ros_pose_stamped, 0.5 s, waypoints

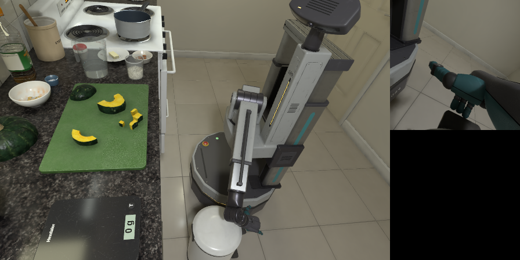R 72 488 330, -10 -10 -99, -99 12 9, 0, tips 100 56 75, 19 32 102, 6 34 100, -9 33 99, -29 101 98. Camera 534 975 1503, -16 -71 -69, -99 12 10
pose: {position: {x: 0.0720, y: 0.4879, z: 0.3298}, orientation: {x: 0.663, y: -0.745, z: 0.005, w: 0.070}}
gripper: {position: 0.0000}
thumb: {thumb_x: 0.0995, thumb_y: 0.0558, thumb_z: 0.0749}
index: {index_x: 0.0193, index_y: 0.0325, index_z: 0.1016}
middle: {middle_x: 0.0057, middle_y: 0.0336, middle_z: 0.0997}
ring: {ring_x: -0.0092, ring_y: 0.0328, ring_z: 0.0991}
little: {little_x: -0.0294, little_y: 0.1014, little_z: 0.0981}

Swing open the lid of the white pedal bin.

pose: {position: {x: 0.0925, y: 0.4876, z: 0.3143}, orientation: {x: 0.657, y: -0.752, z: 0.003, w: 0.057}}
thumb: {thumb_x: 0.0992, thumb_y: 0.0559, thumb_z: 0.0748}
index: {index_x: 0.0192, index_y: 0.0326, index_z: 0.1016}
middle: {middle_x: 0.0050, middle_y: 0.0335, middle_z: 0.0994}
ring: {ring_x: -0.0092, ring_y: 0.0327, ring_z: 0.0991}
little: {little_x: -0.0284, little_y: 0.1015, little_z: 0.0984}
